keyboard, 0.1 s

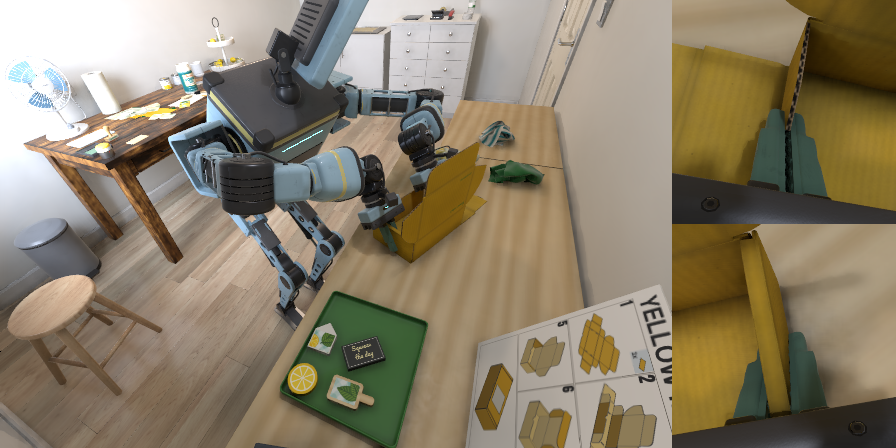R 113 570 558, 35 83 -43, -77 0 -63, 9. L 271 556 693, 39 80 -46, -77 0 -64, 2. Base. Camera 594, -5 66 75, 100 7 0

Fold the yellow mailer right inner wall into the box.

R> x2 L> x2
